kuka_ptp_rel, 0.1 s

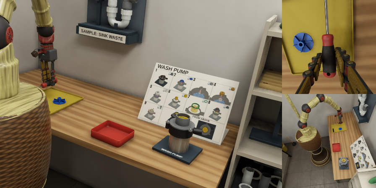R joints -24 40 28 76 -7 36 38, 636 253 92, 4 -6 -100, 15 99 -5, 32. Torso joints 309. Base. Camera -635 -738 666, 88 32 -36, 38 -92 11

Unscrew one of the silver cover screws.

PTP_REL {A1 -0.90, A2 -1.99, A3 1.97, A4 1.14, A5 -9.45, A6 1.16, A7 13.00}
GRIP(21.4)
